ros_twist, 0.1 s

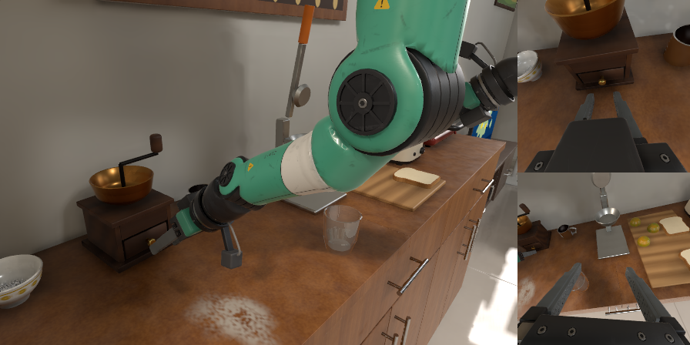R 192 -148 228, 74 20 -64, 6 -97 -23, 80. L 346 295 49, 68 29 -67, 31 -95 -9, 34. Base. Camera -183 450 398, 77 -52 -37, -55 -83 1

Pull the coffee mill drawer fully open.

right_twist: {linear: {x: 0.000, y: 0.000, z: 0.000}, angular: {x: 0.00, y: 0.00, z: 0.00}}
right_gripper: {position: 0.080}
left_twist: {linear: {x: 0.000, y: 0.000, z: 0.000}, angular: {x: 0.00, y: 0.00, z: 0.00}}
left_gripper: {position: 0.034}
cmd_vel: {linear: {x: 0.000, y: 0.000}, angular: {z: 0.00}}
